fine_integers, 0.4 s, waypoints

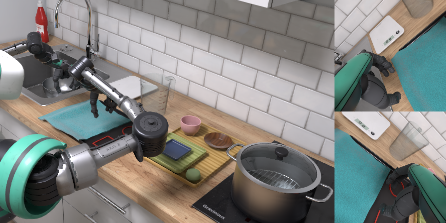R 535 -83 94, -1 0 -100, 97 -25 -1, 44, tips 15 17 124, 24 76 125, 6 76 125, -10 40 66, -22 39 60. L 606 133 95, 0 0 -100, -94 34 0, 44, tips 15 -17 124, 24 -76 125, 6 -76 125, -10 -40 66, -22 -39 59. Base. Camera -488 -756 779, 81 34 -48, 43 -90 8
53479,-8301,9359,-24792,-19255,81,4377,1504,1726,12385,2372,7621,12533,591,7585,12483,-1014,3992,6615,-2178,3911,6002,60644,13262,9538,17994,-25729,-12,4378,1511,-1726,12386,2372,-7622,12533,583,-7586,12480,-990,-4042,6614,-2162,-3889,5932,0,0,0

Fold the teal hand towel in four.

54676,-7664,2575,-24916,-19181,31,4395,1515,1696,12389,2370,7640,12536,589,7603,12488,-1019,3992,6557,-2129,3855,5932,61359,12396,2176,18181,-25601,-15,4395,1524,-1696,12390,2370,-7641,12535,581,-7603,12485,-996,-4081,6587,-2140,-3887,5920,31,10,5
